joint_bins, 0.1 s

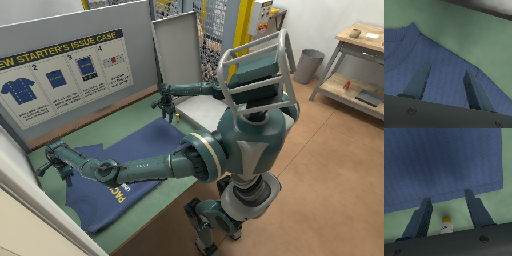R joints 83 -9 -97 36 -87 79 -53, 572 44 59, 0 5 -100, 99 13 0, 50. L joints 65 57 -58 38 63 -83 75, 484 653 59, -2 19 -98, 99 12 0, 50. Torso joints 379. Base. Camera -257 502 907, 56 -44 -70, -61 -79 2

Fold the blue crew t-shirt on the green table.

128 128 128 129 128 128 128 116 127 128 128 129 128 128 128 117 121 128 128 128
